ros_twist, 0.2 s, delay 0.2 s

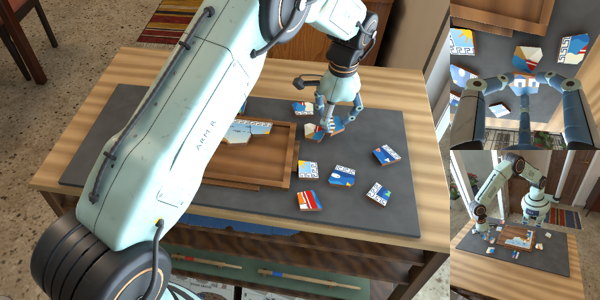R 546 -238 68, 1 0 -100, 97 -25 1, 43, tips 0 -29 146, 25 14 146, -27 15 146. Base. Camera -158 -209 718, 63 22 -75, 28 -96 -5

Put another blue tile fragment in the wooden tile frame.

twist: {linear: {x: -0.114, y: 0.247, z: -0.002}, angular: {x: -0.01, y: 0.02, z: -1.70}}
gripper: {position: 0.029}
thumb: {thumb_x: 0.000, thumb_y: 0.000, thumb_z: 0.000}
index: {index_x: 0.000, index_y: 0.000, index_z: 0.000}
middle: {middle_x: 0.000, middle_y: 0.000, middle_z: 0.000}
cmd_vel: {linear: {x: 0.000, y: 0.000}, angular: {z: 0.00}}
